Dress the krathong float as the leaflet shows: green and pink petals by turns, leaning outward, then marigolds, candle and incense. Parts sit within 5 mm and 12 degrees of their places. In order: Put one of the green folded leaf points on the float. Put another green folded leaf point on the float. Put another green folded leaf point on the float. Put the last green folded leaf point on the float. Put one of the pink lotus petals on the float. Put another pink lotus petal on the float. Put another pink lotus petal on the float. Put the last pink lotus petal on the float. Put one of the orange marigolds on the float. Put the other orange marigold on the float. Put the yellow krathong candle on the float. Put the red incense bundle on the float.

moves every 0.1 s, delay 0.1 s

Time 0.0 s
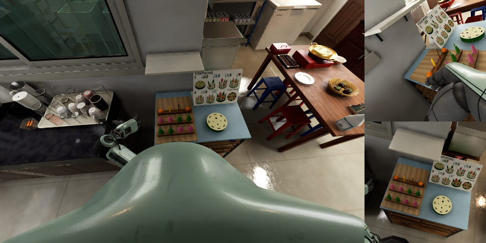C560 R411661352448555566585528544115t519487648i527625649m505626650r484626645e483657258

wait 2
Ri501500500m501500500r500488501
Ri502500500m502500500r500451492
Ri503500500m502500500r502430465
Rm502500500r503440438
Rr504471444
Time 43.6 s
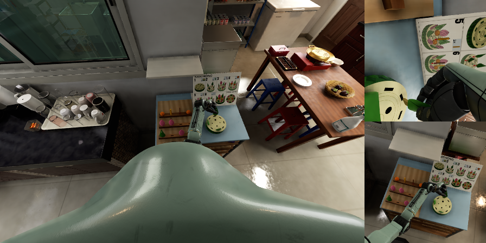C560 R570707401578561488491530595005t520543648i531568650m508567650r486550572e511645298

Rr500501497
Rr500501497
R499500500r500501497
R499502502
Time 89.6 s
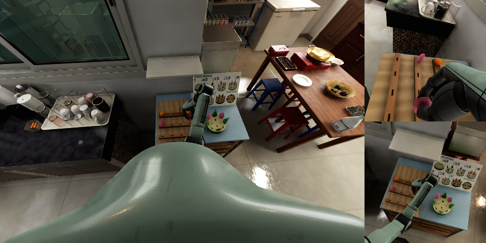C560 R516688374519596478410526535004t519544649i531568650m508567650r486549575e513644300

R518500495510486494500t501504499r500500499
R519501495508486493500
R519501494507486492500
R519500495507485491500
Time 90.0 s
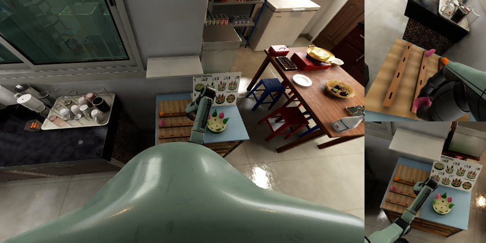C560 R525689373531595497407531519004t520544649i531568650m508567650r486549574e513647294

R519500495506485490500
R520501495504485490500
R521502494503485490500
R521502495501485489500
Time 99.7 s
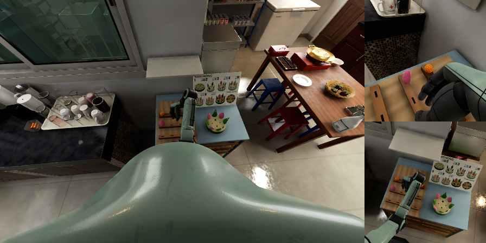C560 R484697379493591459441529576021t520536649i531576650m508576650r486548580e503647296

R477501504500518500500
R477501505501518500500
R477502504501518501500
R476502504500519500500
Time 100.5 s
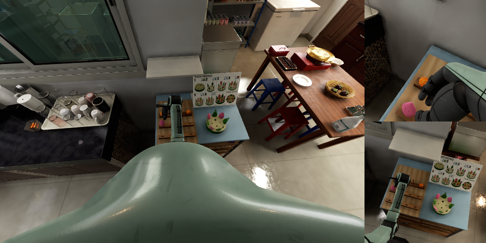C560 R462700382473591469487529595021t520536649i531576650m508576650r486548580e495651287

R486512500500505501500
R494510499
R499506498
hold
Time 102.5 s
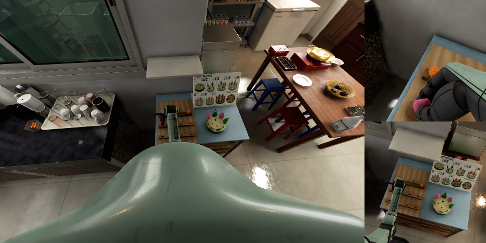C560 R458717379472591470492529595004t520542649i531565651m508566651r486548580e494653282

Rr500500497
Rr500500496
R500499500
R500494500r500501498
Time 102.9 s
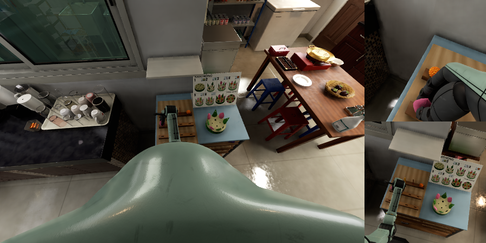C560 R458717379472591470492529595005t520543649i531566650m508566650r486548576e494653282

R500488499
R500483499
R501478500
R507471500499503500500
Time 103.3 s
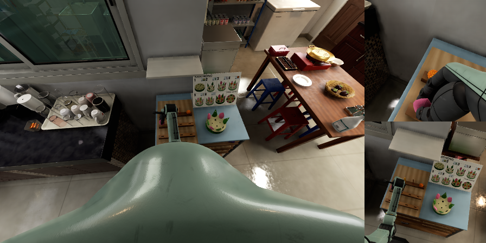C560 R458709378472591470492529595005t520542649i531566650m508566650r486549575e494653282

R515467499499506500500
R524471497500511500500
R532478497500515500500
R535485497499518500500
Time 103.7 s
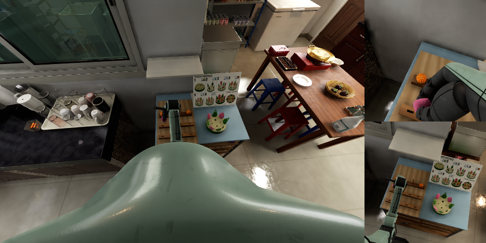C560 R468697378468591475507528596005t520543649i531566650m508566650r486549575e497655278

R535491496499519500500
R534494497500518500500
R534497496499518500500
R535498496499519500500
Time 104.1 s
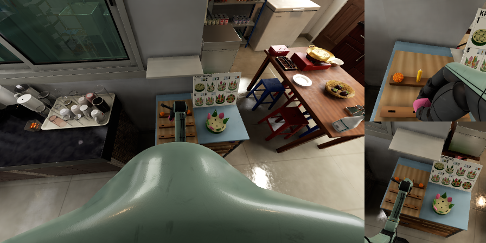C560 R483694377461591485533529590005t520543649i531566650m508566650r486549575e499656273

R535499496500519499500
R535499497500518499500
R535500497500518500500
R534501496500518500500t501504499r500500499
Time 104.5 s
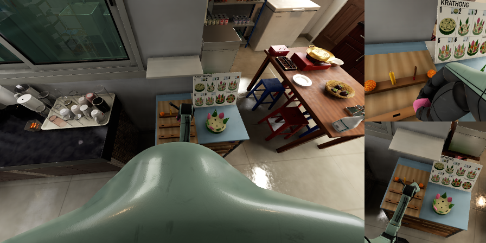C560 R498693376458591497557529577005t520543649i531566650m508566650r486549575e501657269

R533501496500518499500
R534500497500519499500
R534500496500519499500
R533500496499518499500
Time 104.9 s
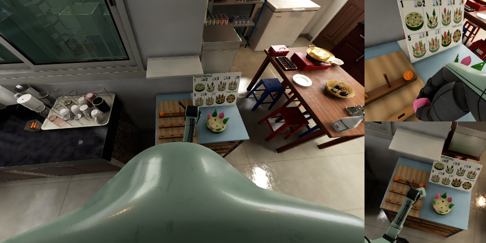C560 R513693375459591509577529557004t520543649i531566650m508566650r486549574e502657267

R533500496499518500500
R533500497500518500500
R534500497500519499500
R533499496500519499500
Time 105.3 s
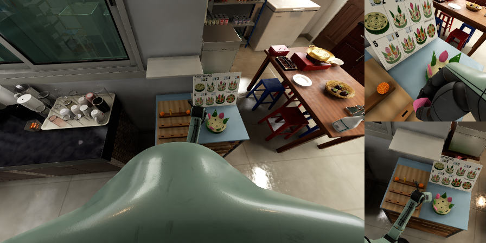C560 R528693374463591519590530533004t520543649i531566650m508566650r486549574e504657268

R533499496500518499500
R533500497500518499500
R532500497500518500500
R533500497499519500500
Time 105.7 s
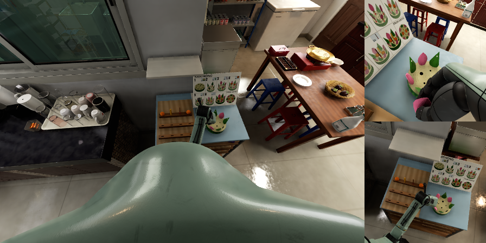C560 R543693372470591529595530507004t520543649i531566650m508566650r486549574e506657270

R533500497499519499500
R533500497500518499500
R533500497500518499500
R532501497500519499500
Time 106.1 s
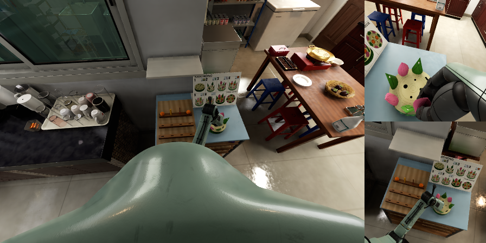C560 R559693372479591536593529480004t520543649i531566650m508566650r486549574e510655275

R532502497500519500500
R532503497500518500500
R533505497499518499500
R534508497499518499500
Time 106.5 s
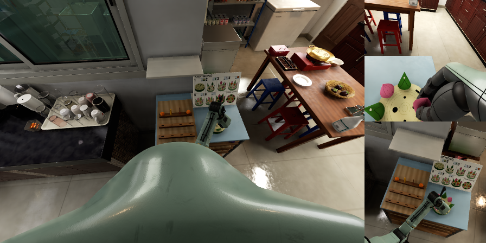C560 R574695370490591540584529454004t520543649i531566650m508566650r486549574e515652281

R534511498500516500500
R528517498500511500500
R521520498500507499500
R511517499
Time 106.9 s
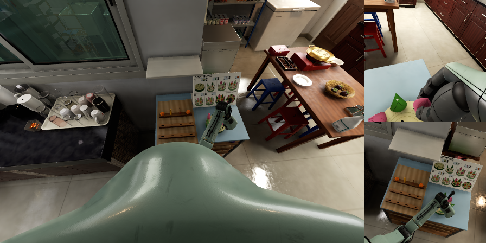C560 R586702370497591542574530440004t520543649i531566650m508566650r486549574e520649286

R503512499500501499500
R500506499
R499502500
hold
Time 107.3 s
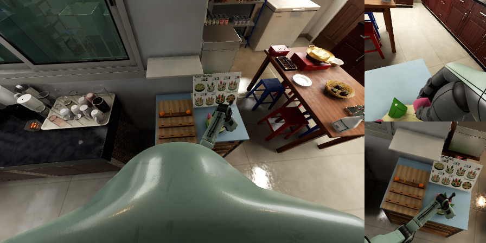C560 R588705369499591542574529439004t520543649i531566650m508566650r486549574e521649286

hold
R500503500t500505498i499498499
R500506500t500510497i499496498m499496498
R500505500t501515495i498493497m499493497r500501497
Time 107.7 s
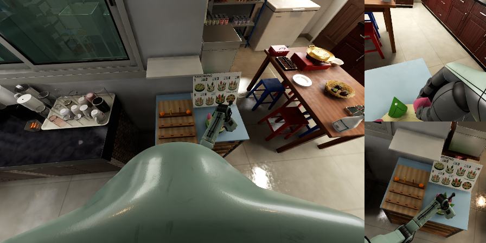C560 R587707369499591541574529439004t520544648i531566650m508566650r486549574e521649286

hold
Rr500501497
Rm500493497r500501497
Rr500501497
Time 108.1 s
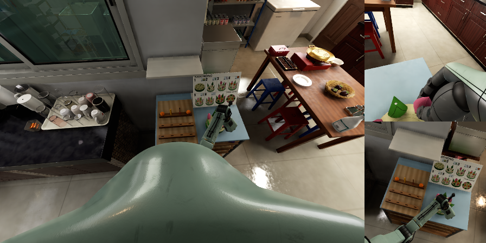C560 R587707370499591542574529439002t520544648i530566650m508566650r486550570e521649286

R500502499
R501504498500500501500
R501505498
R501505499
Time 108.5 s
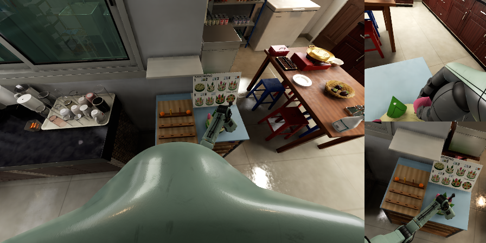C560 R588709369498591542574530439002t520544648i530566649m509566650r486551568e521649286

R500506499
R500506500
R500505500
R500505500
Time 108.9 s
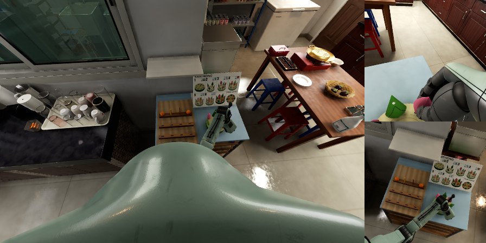C560 R588711369498591542574530439002t520544648i530566649m509566650r486551568e521649286

R499506500
R499505500
R500505500
R500505500
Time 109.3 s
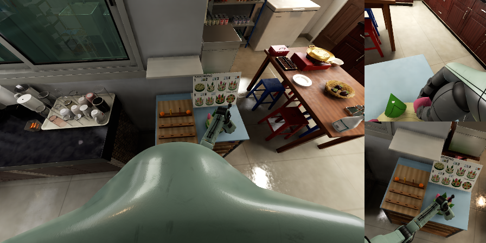C560 R588714369498591541574529439002t520544648i530566649m509566650r486551568e521649286

R500505500
R500504500
hold
hold
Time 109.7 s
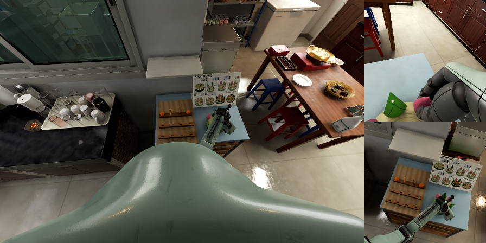C560 R588715369498591542574529439002t520544648i530566649m509566650r486551568e521649286

Rt501511497i499495499m499494498
Rt500504499i500498499m500498499
Rt500499500i500501500m500501500
hold
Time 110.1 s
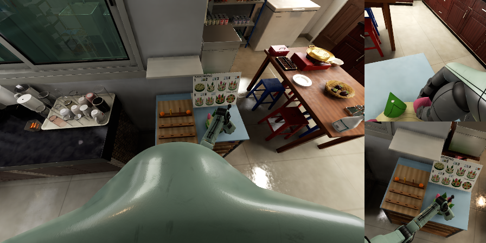C560 R588715369498591542574529439004t520543649i531567650m509566650r486551568e521649286

Rt500499500i500501500m500501500
Ri500501500m500501500
Rt500497500i500503500m500503500
Rt500494500i500506500m500507500r500499503
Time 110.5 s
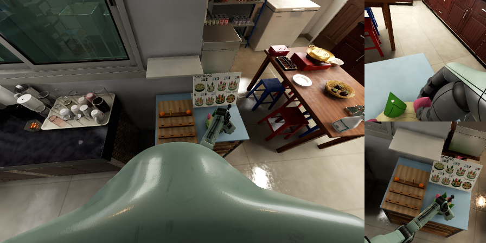C560 R588715369498591542574530439008t520542649i531568650m509568650r486551568e521649286

Ri500506500r500499506
Rt500497500r500499506
Rt499500500r500499507
Rt500501500r500499505
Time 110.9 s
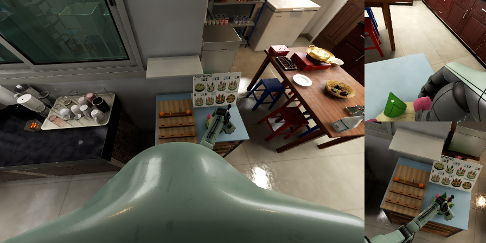C560 R588715369498591542574530439018t520537648i531574650m509574650r486550575e521649286

R500499500r500499504
R501494499r500499502
R503487498
R505478496r500500501
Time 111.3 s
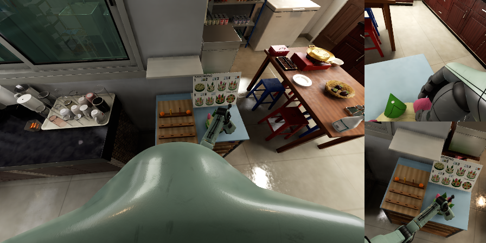C560 R588712368498591542574530439018t520538648i531574650m509574650r486548579e521649286

R506472495
R503470496499499500500
R497472500498496500500
R486477508497491501500
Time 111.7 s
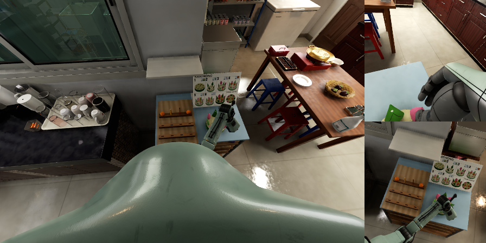C560 R589700367497591541575529441018t520538648i531574650m509574650r486549580e521650286

R478483514495487502500t500498500i500502500m499502499
R474488516494484502500t500495500i500505500m499505499
R473492517494483501500t500491500i500509500m500509499
R473495517494482501500t500490500i500511500m500511500
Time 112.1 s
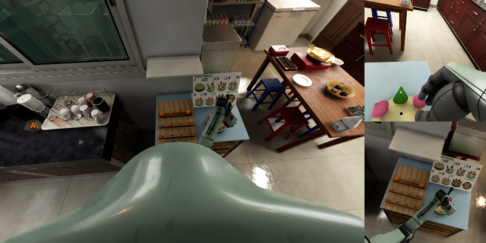C560 R578694373487594531586526457027t520533649i531579650m508579649r486549580e519648289

R473496517494482501500t500491500
R472498517494483500500i500505500
R472499517494483500500m500502500
R472499518494482500500
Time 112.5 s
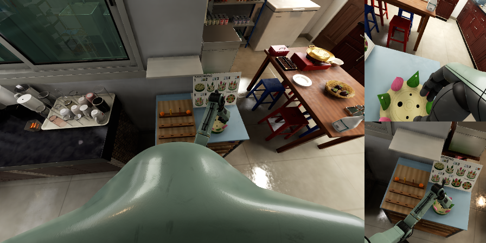C560 R565693380480597517595523479044t519525648i531588650m508587650r486549580e516647293

R472499518494482499500
R472500517494483498500
R472500517495483498500
R471500517495483498500
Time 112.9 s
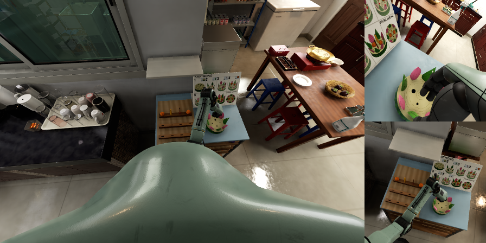C560 R553693387480598502598519504044t519524649i531588650m508588650r486549580e513645298

R471500517495483498500
R471499517495482497500
R471499517495482497500
R470501517495483497500
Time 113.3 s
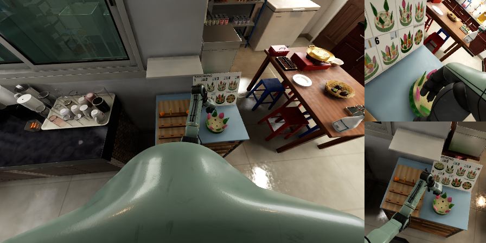C560 R540693394486598489594516529045t519524649i531588650m508588650r486549580e508643303

R470502517496483496500
R471503517497483496500
R471505516497483496500
R471507515496483495500
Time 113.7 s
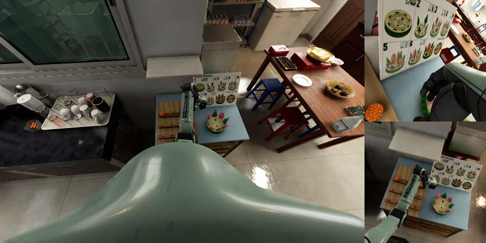C560 R528695401497598481585513551045t519524649i531588650m508588650r486549580e502640307

R472510515497483495500
R473515514498483495500
R475520513498484495500
R481524510499487497500
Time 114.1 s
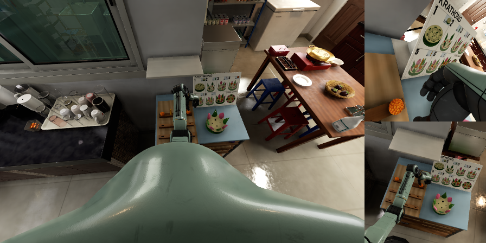C560 R516701407511597476570510571045t519524649i531588650m508588650r486549580e496638310

R489526506500492498500
R495521502500496499500
R499513501
R500506500
